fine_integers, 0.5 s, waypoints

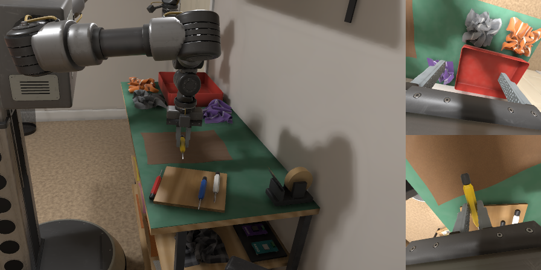R 460 -166 82, -1 -1 -100, 98 -21 0, 16. L 506 381 297, 0 0 -100, 0 100 0, 110. Base. Camera 212 -1134 608, 28 85 -44, 96 -27 8
45973,-16616,8182,24386,19802,-122,1639,50602,38092,29690,8,-31414,-5,11000,0,0,0

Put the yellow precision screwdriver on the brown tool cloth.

46947,-3184,6936,22513,21921,18,115,50615,38089,29682,7,-31415,1,11000,-2,0,0
